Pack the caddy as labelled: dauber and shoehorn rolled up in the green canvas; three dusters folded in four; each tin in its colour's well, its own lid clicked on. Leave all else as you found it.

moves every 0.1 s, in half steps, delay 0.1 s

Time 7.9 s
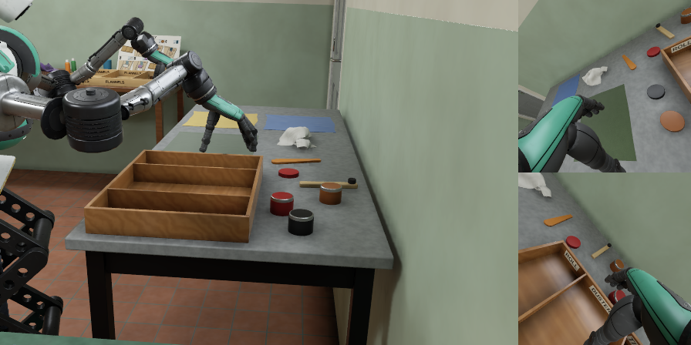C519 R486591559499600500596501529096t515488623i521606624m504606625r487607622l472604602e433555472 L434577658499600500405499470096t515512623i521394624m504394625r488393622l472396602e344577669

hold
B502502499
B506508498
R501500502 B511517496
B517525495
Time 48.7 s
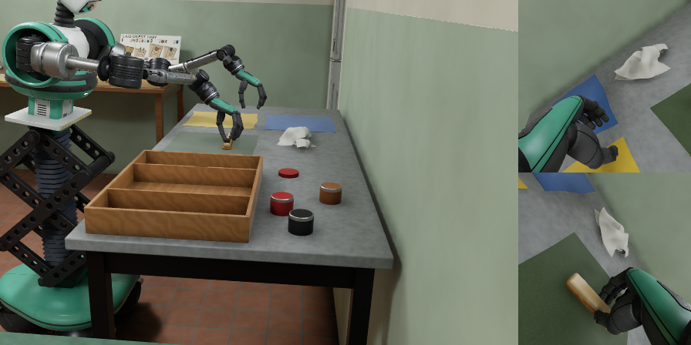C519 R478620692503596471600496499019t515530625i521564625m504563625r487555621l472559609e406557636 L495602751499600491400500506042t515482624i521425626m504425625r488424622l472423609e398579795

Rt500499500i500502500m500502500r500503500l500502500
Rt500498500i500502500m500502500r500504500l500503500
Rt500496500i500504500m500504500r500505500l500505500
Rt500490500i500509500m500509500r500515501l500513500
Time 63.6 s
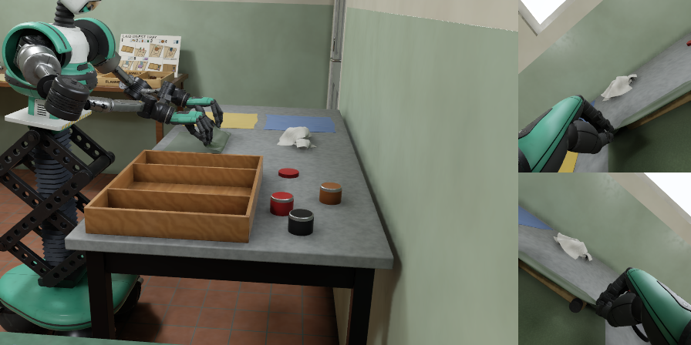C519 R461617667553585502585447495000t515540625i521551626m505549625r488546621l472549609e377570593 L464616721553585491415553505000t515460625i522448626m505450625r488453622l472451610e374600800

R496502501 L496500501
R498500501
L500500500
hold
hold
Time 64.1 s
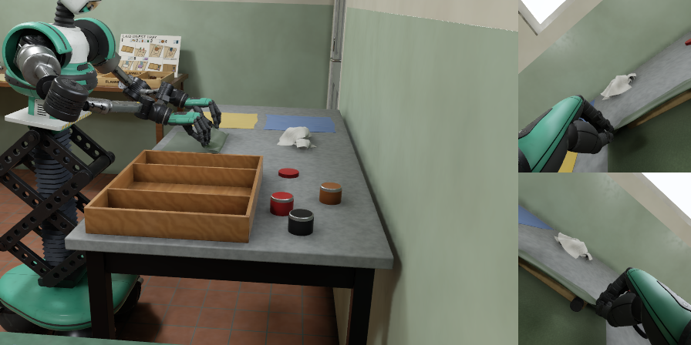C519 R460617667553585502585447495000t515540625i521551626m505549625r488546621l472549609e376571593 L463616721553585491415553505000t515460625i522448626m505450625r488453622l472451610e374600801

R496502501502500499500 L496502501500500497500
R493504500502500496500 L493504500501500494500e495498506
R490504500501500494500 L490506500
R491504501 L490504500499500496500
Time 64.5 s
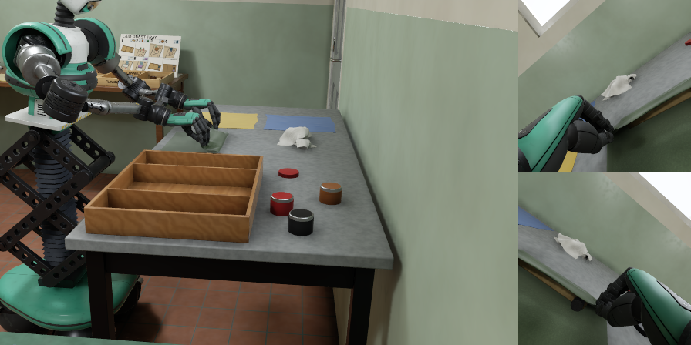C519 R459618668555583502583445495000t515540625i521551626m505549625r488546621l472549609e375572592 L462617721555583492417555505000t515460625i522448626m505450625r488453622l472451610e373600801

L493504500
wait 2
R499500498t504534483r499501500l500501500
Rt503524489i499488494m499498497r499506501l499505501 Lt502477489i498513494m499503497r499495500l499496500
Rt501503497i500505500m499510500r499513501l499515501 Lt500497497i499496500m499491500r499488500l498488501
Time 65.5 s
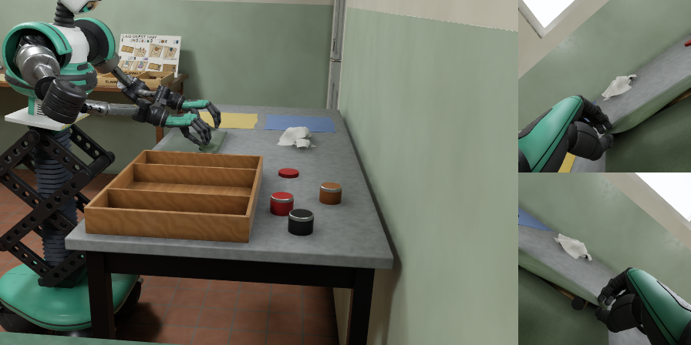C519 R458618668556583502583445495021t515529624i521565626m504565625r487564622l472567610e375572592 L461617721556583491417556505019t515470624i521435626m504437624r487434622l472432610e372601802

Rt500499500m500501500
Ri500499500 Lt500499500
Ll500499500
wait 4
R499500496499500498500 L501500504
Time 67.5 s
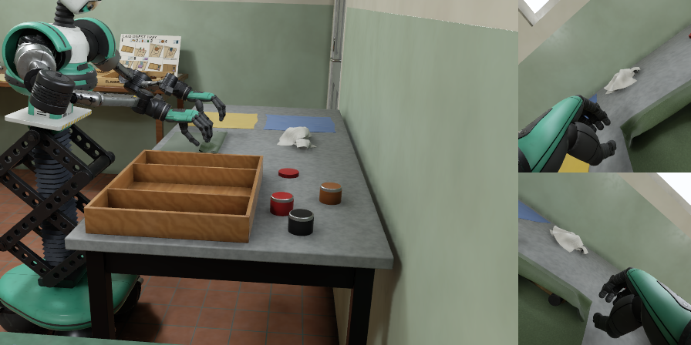C519 R458613658545589502589455495026t515526624i521567625m504568625r487567622l472570609e370564586 L463612731544589492411545506026t515474624i521432626m504433625r488432622l472430609e374593808

R503490493 L503488505499500506500
R502494496500500503500
R500496500
hold
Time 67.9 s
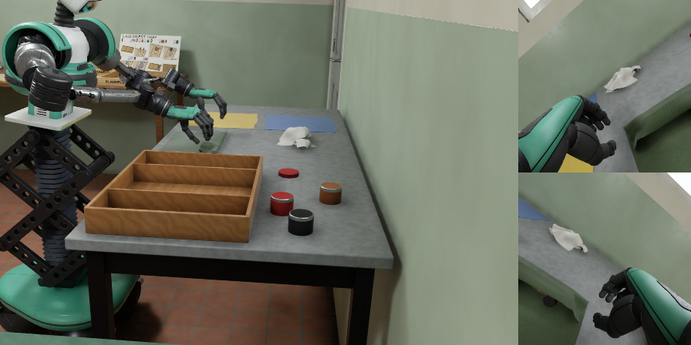C519 R459612657543590503590458494026t515526624i521567625m504568625r487567622l472570609e370563586 L464611731542590492410542506026t515474624i521432626m504433625r488432622l472430609e375592808

hold
R489498505501500504500t500502500i500498500m500497500r501497500l500497500 L488496496502500506500t500498500i500504500m500503500r500504500l500503500
R475496510501500512500i500499500m500499500l500496500 L473494492502500513500i500503500m500501500l500504500
R460492516501500519500t501513497i499494499m500497499 L456492487501500519500t501487497i499507498m500504499
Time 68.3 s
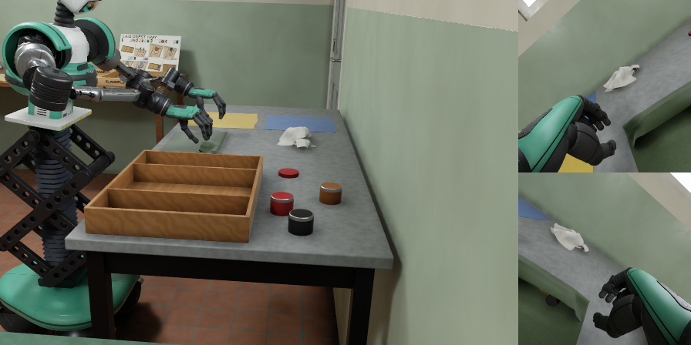C519 R456612658539592503592461494024t515528624i521566625m504566625r488565622l472567609e370563586 L461610730538592492408538506023t515472624i521435626m504434625r488435622l472432609e375592808

R449492521501500526500t500503500i500497500m500497500 L446492482501498526500t500497500i500502500m500502500
R444496525501500529500t501509498i500495499m500497499 L441494483502498528500t500492498i500506499m500503499e519496489
R444498525501500529500t499496502i500501501m500499501 L441496483502500528500t499504502i500498501m500501501
R443502523501500526500t500504499i500498500m500499500e510488503 L440502484501500526500i500498500
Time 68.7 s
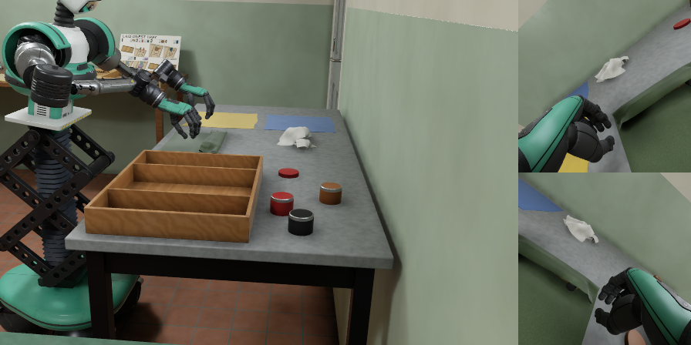C519 R444611663521598504598480494012t516535623i521562625m504563625r488564622l472566609e371561586 L448610727520598494402520506012t515465623i521440625m504437625r488436622l472434609e378591806

R442506522501500522500t499495502i500502501m500500501e507492503 L438504485502500523500
R441512520501500519500i500501500e505498504 L439510487502500520500
R445514519501500519500t500496501e507498503 L442514487501500519500m500500499
R454514515502500516500t500498500e505502504 L453514489502500516500
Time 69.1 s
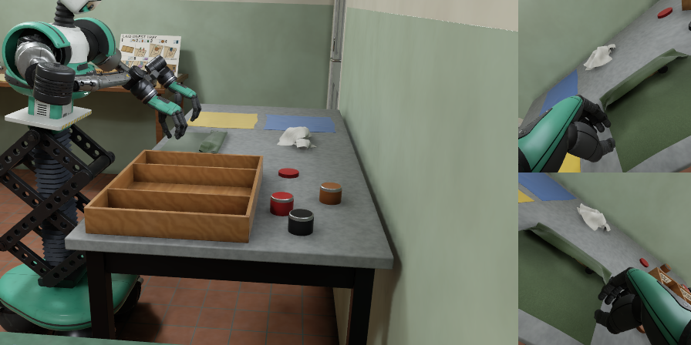C519 R430613668505600505600496494018t515531625i521563625m504563626r488564622l472566609e372559587 L433612724503600495400504506018t515470625i521437625m504437625r488436622l472434609e379593804

R468510510501500512500 L467512491501500512500
R483506507 L482506495
hold
hold
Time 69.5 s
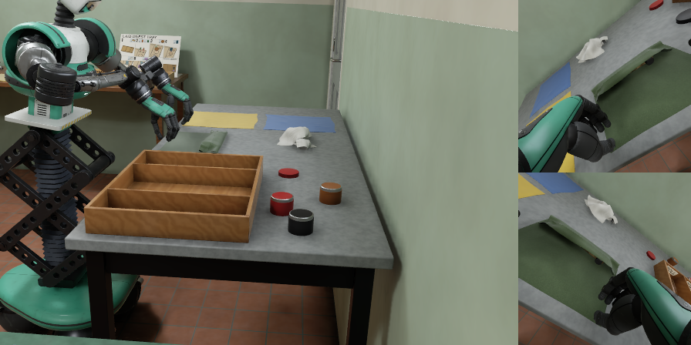C519 R427614669501600505600499494018t515530624i521563625m504563626r488564622l472566609e373560587 L430613723500600495400500506018t515470625i521437625m504437625r488436622l472434609e378594804

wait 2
R497504500 L498504501
R494510499 L496510501
R492516499 L493516500500502500500
R490518500500500503500 L492520499
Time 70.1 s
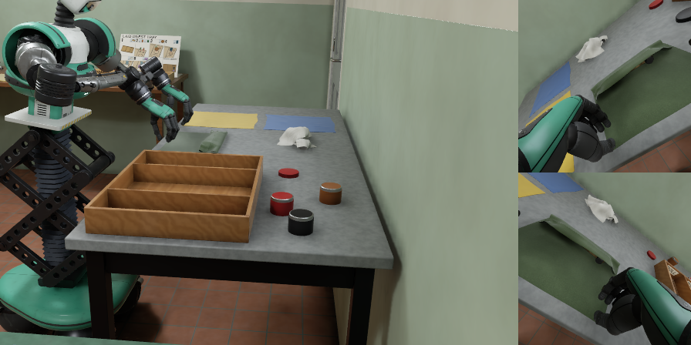C519 R426616669501600505600499494018t515530624i521563625m504563626r488564622l472566609e372561587 L429615723500600495400500506018t515470625i521437625m504437625r488436622l472434609e377595804

R490520500 L492522499
R491520501 L490522500
R493518500 L493516500
R493512500 L496512501
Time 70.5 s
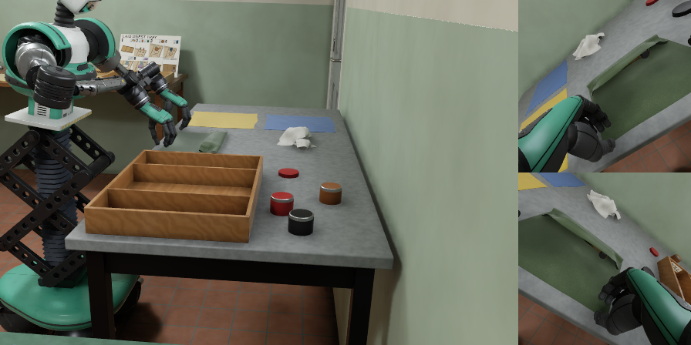C519 R424621669500600505600500494018t515530624i521563625m504563626r488564622l472566609e372563587 L427620723500600495400500507018t515470625i521437625m504437625r488436622l472434609e375595805

R497506500
L498502501
R500500500
hold
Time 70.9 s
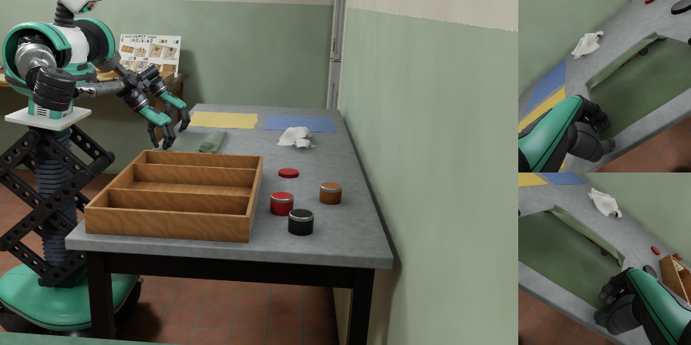C519 R423622669500600505600500494018t515530624i521563625m504563626r488564622l472566609e372563587 L427621723500600495400500507018t515470625i521437625m504437625r488436622l472434609e374595806

hold
R500500500 L500500500
R500502500 L500502500
L500504500
R500504500 L500504500
L500504500
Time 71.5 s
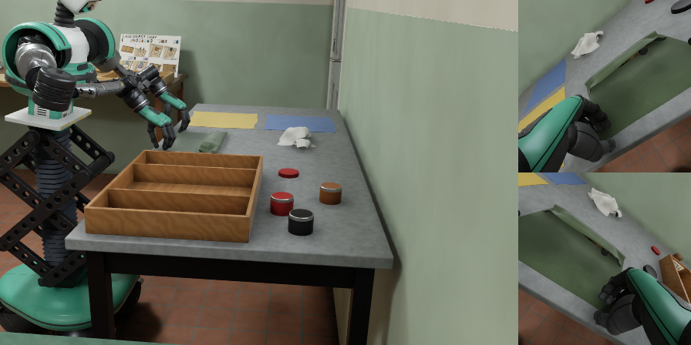C519 R424622669500600505600500494018t515530624i521563625m504563626r488564622l472566609e372563587 L427621723500600495400500507018t515470625i521437625m504437625r488436622l472434609e374596806

R498504501m500501500 L500504500
L500504500
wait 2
R500504500t500505500i500496500m500496500r500494500l500495500 L502504499t500494499i500504500m500504500r500506500l500505500
R504504499 L504504499
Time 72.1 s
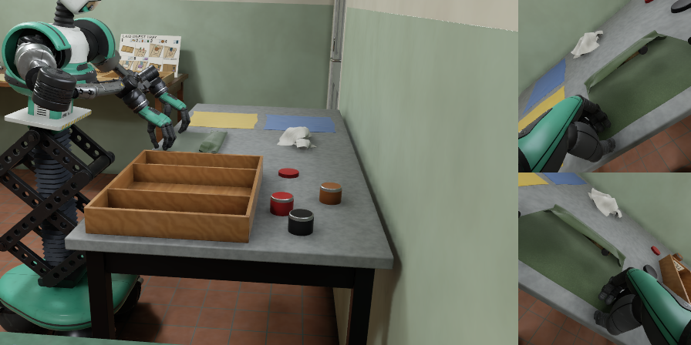C519 R423622669500600505600500494017t515531624i521563625m504562625r488563622l472565609e372563587 L427622723500600495400500507017t515469625i521437625m504438625r488437622l472435609e374596806

R507504500t500505500i500496500m500496500r500494499l500495500 L506502498i500504500m500504500r500506500l500505500
R507504500t500506499i500495500m500496500r500494499l500495500 L507502500t500496500i500504500m500504500r500506500l500505500
R509502499m500496500r500494500l500495500 L507502500t500497500i500504500m500504500r500506500l500505500
R508502497t500506500i500495500m500496501l500495500 L507502500t500497500i500504500m500503501r500506499l500505500
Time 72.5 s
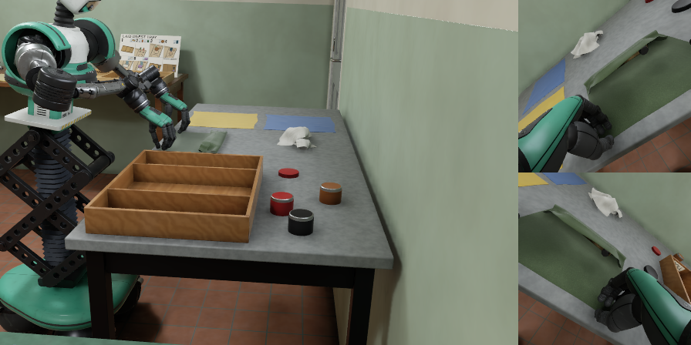C519 R424622669500600505600500494007t515535624i521558625m504557625r488556621l472558609e372563587 L428622723500600495400500507006t515464624i521442625m504443625r487444622l472441609e374596805

R506502498i500495500m500496501r500495500l500495500 L507502500t500496500i500504500m500504501r500506499l500505500
Rt500504500i500495500m500496501r500495500l500495500 Lt500496500i500504500m500504501r500506500l500505500
Rt500506500i500495500m500496501r500495500l501495500 Lt500496500i500505500m500504500l500505500
Rt500506500i500495499m500496500l501496500 Lt500495500i500505500m500504500l501504500
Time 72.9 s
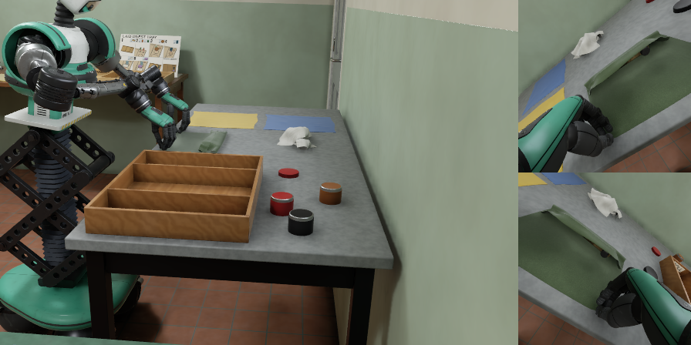C519 R426622669500600505600500494000t515540625i521552626m504551625r488550622l472552609e372563588 L429622723500600495400500507000t515461624i521447625m504449625r487452622l472447609e375596805

Rt500506499i500495498m500496500 Lt500494500i500505499m500504500
Rt501508497m500498499 Lt500493499m500504500
Rt502520492i499489496m500496498 Lt500494499i500502499m500501500l500501500
Rt504531485i498483493m500493496 Lt501484494i499508497m501504498
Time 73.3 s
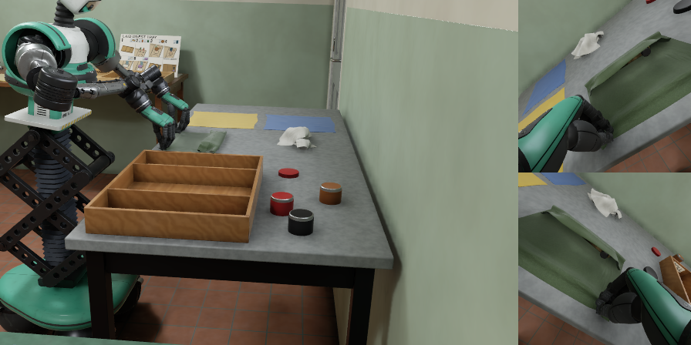C519 R426622669500600505600500494000t515542625i521550625m504549625r488547622l473549609e372563588 L429621723500600495400500507000t515460626i521449626m504451626r487453622l473451609e375596805

Rt504532483i497481491m501492495 Lt503473488i498515494m501507496
R499504498i497481491 Lt504466482i497520491m501509495
hold
Lm501509495
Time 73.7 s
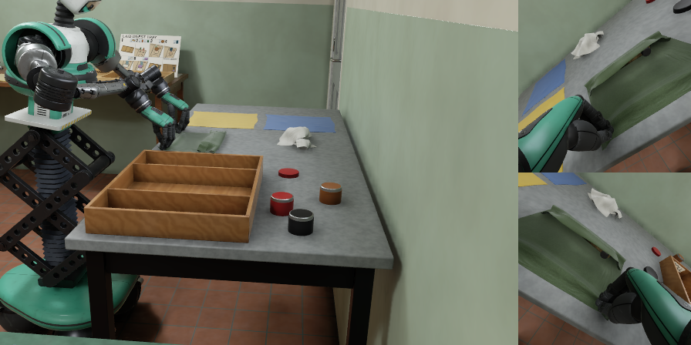C519 R425622669500600505600500494000t515547623i522551626m506549625r488547622l473549609e372563588 L429622723500600495400500507000t514454624i522450626m504452625r487453622l472451609e375596805

L500504500
R500500500 L500500500
R500494500 L499494498t503470484
R502486499 L502486499498500501500
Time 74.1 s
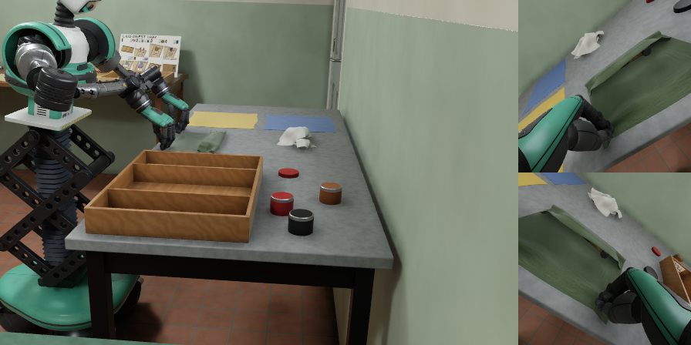C519 R425622669500600505600500494000t515547623i523551626m506548625r488547622l473549609e372563588 L429621723500600495400500506000t516454624i523449626m508452625r487453622l472451609e375596805

R504478499 L504476499
R507474500 L506472498
R510472500 L509472499
R513474498t502511496i498492497m499498499r500504500l500504500 L514472500
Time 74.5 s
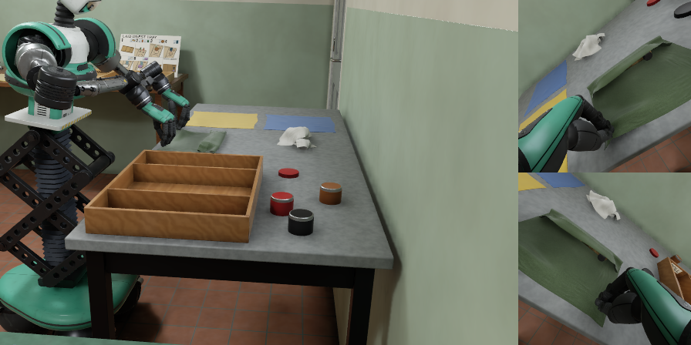C519 R427618669500600505600500494000t515547623i523551626m506549625r488547622l473549609e373562587 L430617723499600494400500506000t516454624i523449626m508452625r487453622l472451609e377595804

R516474498 L517474500
R516478498t501508497i498493497m499499499 L516478498
R512484499t500503498i499496498m499500500 L512484499
R507490500t500500499i499497499m499501500 L507490500
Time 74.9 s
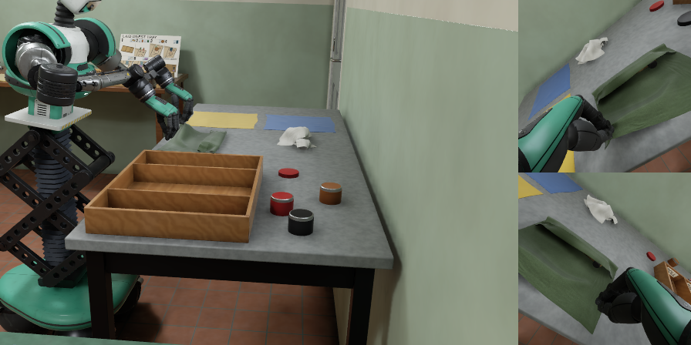C519 R430613669500600505600500494000t515546624i522552626m504549625r488551622l473553609e374560588 L433612722499600495400500506000t516454624i523449626m508452625r487453622l472451609e380594802

R503496500t500498499i499498499
Rt500500499i499497499
Rt500501499
hold
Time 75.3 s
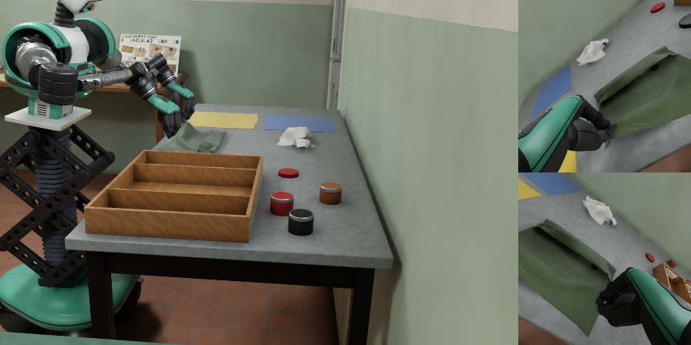C519 R431612669500600505600500494000t514544623i522552626m503549625r488551622l473553609e374560588 L434611722499600495400500506000t516454624i523449626m508452625r487453622l472451609e381594802

R498500501t500499500i500499500m499503501r500501500l499501500
R495502503499502498500t500492501i501506501m499509501r499508500l500506500
R489506505499504498500t500483501i501514501m499517502r500514500l499513500
R485510506502506499500t500482501i500512500m500516501r500516500l500516500
R483512507500508497500i499512499m501511500
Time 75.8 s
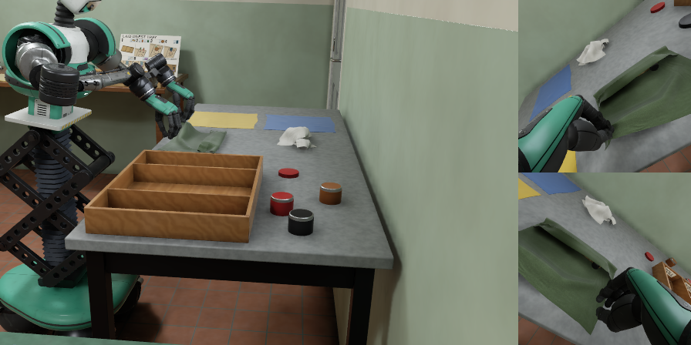C519 R429613670501600505600499491019t514530624i523563627m502564626r488564622l472565609e374561588 L434611722499600495400500506000t516454624i523449626m508452625r487453622l472451609e381594802

R483516507500508497500t500494500i499506499
R486518508499508498500
R489518505500506500500t501500500
R491520504500504500500i499500499m501499499
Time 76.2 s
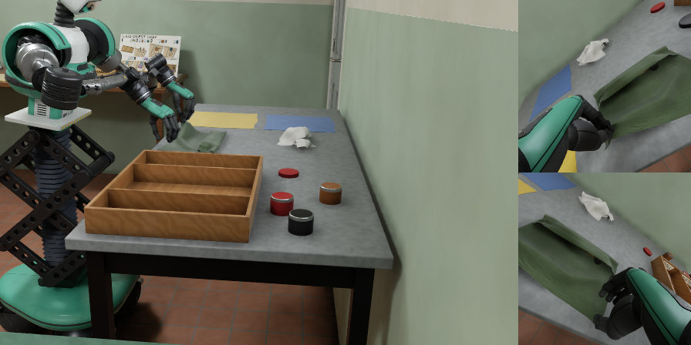C519 R426617671503600505599498485030t514524624i522569626m503569626r488569622l472570609e376564590 L434611722499600495400500506000t516454624i523449626m508452625r487453622l472451609e381594802

R492520503500504500500e505504504
R494518502
R497514500
R500510500
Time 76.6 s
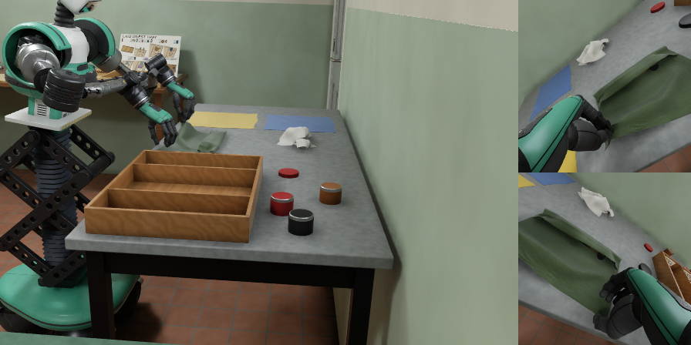C519 R424621671503600505599498484029t515525624i521569625m504568625r488569622l472570609e376565590 L434611722499600495400500506000t516454624i523449626m508452625r487453622l472451609e381594802

R500504500
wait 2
R500500500
R500502500
R500504500
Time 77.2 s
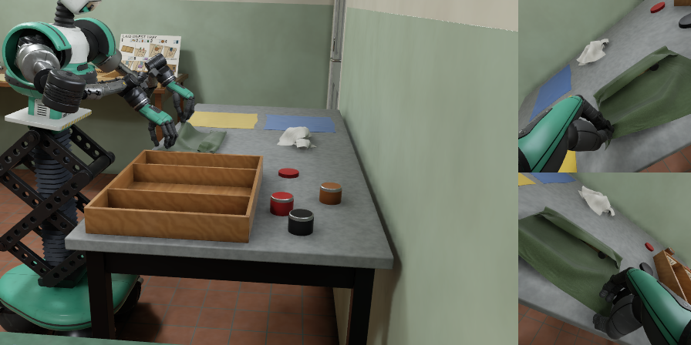C519 R425621672503600505599498484029t515525624i521569625m504568625r488569622l472570609e376565591 L434611722499600495400500506000t516454624i523449626m508452625r487453622l472451609e381594802

R500504500
R500504500
R500504500
R498504501
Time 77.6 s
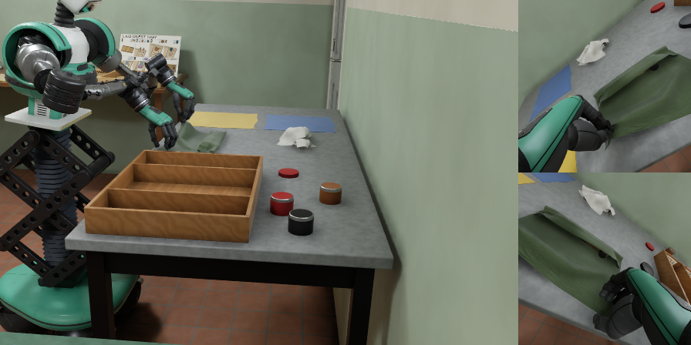C519 R425622672503600505599498484028t515525624i521569625m504568625r488569622l472570609e376565591 L434611722499600495400500506000t516454624i523449626m508452625r487453622l472451609e381594802

R500506500
Rt501500501
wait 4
R500506500t501506500i500497500m500496500r500494500l500495500
R502504499
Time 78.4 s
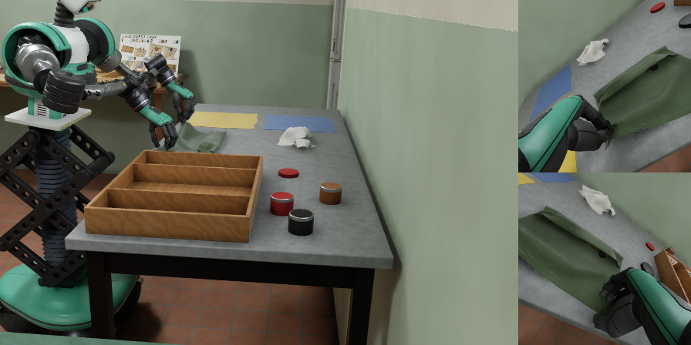C519 R425622672502600505599498484027t514525625i521568625m504567625r488568622l472570609e376565591 L434611722499600495400500506000t516454624i523449626m508452625r487453622l472451609e381594802

R506504498i500497501m500496501r500494500l501495500
R508504497499502498500t500506499i500497500m500496500r500494500l501494500
R506502498t500506499i500496500m500495500r500494500l500494500
R506502498t500505500i500495500m500495500r500494500l500495500
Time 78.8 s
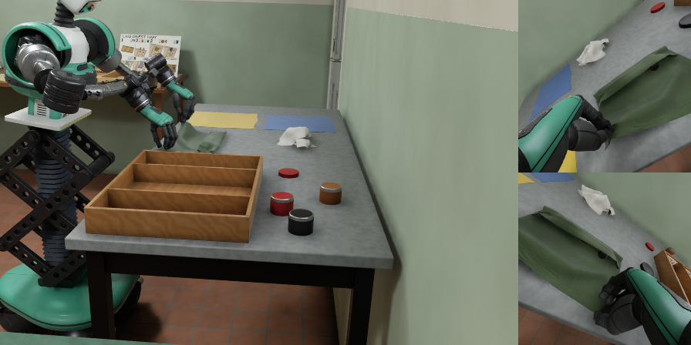C519 R426622671503600505599498483016t515531624i521564625m504561625r488560622l473562609e377565591 L434611722499600495400500506000t516454624i523449626m508452625r487453622l472451609e381594802

R507502500t500504500i500496500m500495500r500494500l500495500
R507502500t500504500i500495500m500496500r500494500l500494500
R506502498t500505500i500495500m500495500r500494500l500494500
R506504498t500505500i500495500m500495500r500494499l500494500
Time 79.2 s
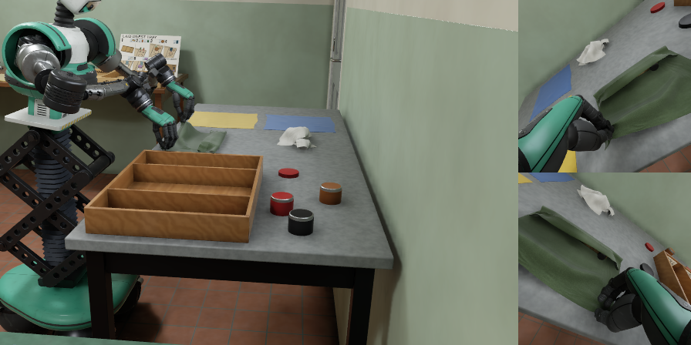C519 R427622671503600505599498483006t515536625i521558625m504556625r488552622l472555610e377565591 L434611722499600495400500506000t516454624i523449626m508452625r487453622l472451609e381594802

R506504498t500505500i500495500m500495500r500495499l500494500
Rt499506500i500495500m500495500
Rt499507500i500494500m500495500r500498500
R500502500t499507499i500494499m500495500
